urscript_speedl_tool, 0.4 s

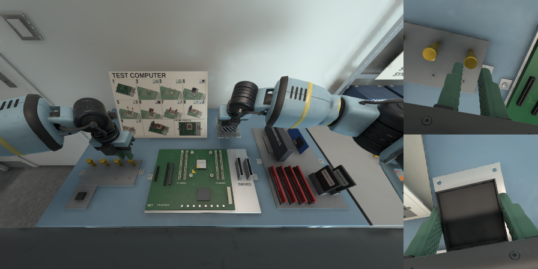R 116 411 420, -1 88 47, 100 0 3, 66. L -288 447 266, 1 100 0, 100 -1 0, 21. Base. Head 0 50. Camera 525, 0 77 64, 100 0 0

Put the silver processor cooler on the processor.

speedl(in_tool([-0.173, -0.103, -0.109, -0.01, 0.01, 0.02]), a=5) # right
rq_move(126) # right
speedl(in_tool([0.000, 0.000, 0.000, 0.00, 0.00, 0.00]), a=5) # left
rq_move(208) # left
set_base([0.000, 0.000, 0.000])
set_head([0.00, 0.00])
